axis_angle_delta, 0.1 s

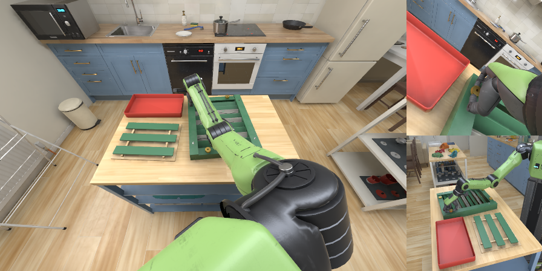R 701 -365 53, 0 0 -100, 87 -50 0, 10, tips 18 30 106, 18 64 108, 7 44 71, -10 42 64. Base. Head -35 52. Camera 111 -43 585, 51 -35 -79, -57 -82 0

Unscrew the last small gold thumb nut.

position: 0.0 0.0 -0.1; rotation: -0.34 0.90 -0.28 0.1; gripper: 0.0; thumb: -0.3 0.5 -0.2; index: 0.3 -0.5 -0.2; middle: 0.0 0.0 -0.1; ring: 0.0 0.0 0.0
head: 0.1 0.0
